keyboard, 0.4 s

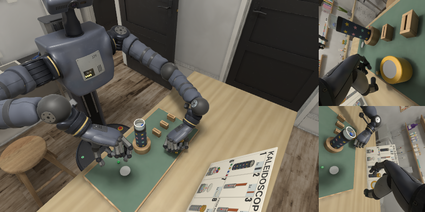R -134 508 282, 12 92 -38, 96 0 30, 54, tips 15 12 125, 24 81 125, 7 81 125, -10 40 66, -21 40 59. L 82 698 423, 11 90 -43, 97 0 24, 14, tips 17 -26 107, 17 -68 108, 6 -44 74, -10 -40 66, -22 -39 60. Camera 730, 1 70 71, 100 -1 0

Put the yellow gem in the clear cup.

L> f19
